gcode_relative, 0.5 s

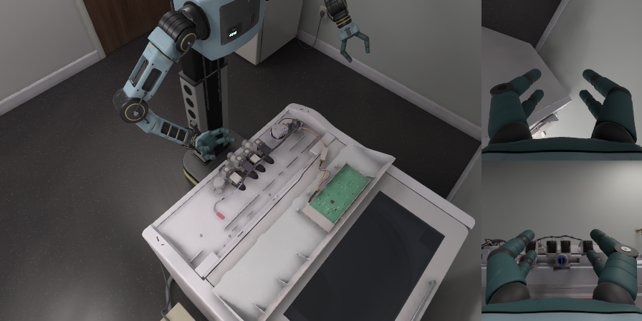R 308 -303 1016, 77 0 64, 0 -100 0, 80, tips 19 -47 131, 19 49 131, -19 49 131, -19 -50 131. L 400 440 1016, 76 -7 -65, 55 61 58, 60, tips 19 38 131, 19 -38 131, -19 -38 131, -19 38 131. Camera 776 -726 1902, -35 40 -84, 73 68 2

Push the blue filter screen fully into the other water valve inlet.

T1 G91 G1 X0.0 Y-0.4 Z0.2 A-0.1 B5.0 C0.0 S36.8
T1 M100 (thumb) 0.0 18.9 -0.3
T1 M100 (index) 0.0 -16.9 -0.3
T1 M100 (middle) 0.0 -16.9 -0.3
T1 M100 (ring) 0.0 16.4 0.3
T2 G91 G1 X0.0 Y0.0 Z0.0 A0.0 B0.0 C0.0 S60.4
